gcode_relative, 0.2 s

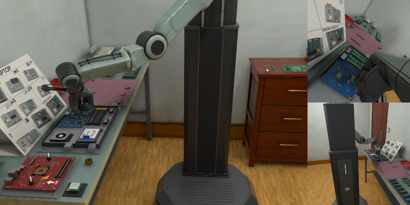R 335 -550 41, 0 -1 -100, -100 -1 0, 0, tips 27 53 96, 23 57 149, 8 52 90, -13 48 80. Base. Camera 1442 -106 618, -90 -11 -41, -11 99 -4

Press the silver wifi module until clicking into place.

G91 G1 X-0.4 Y0.6 Z-6.5
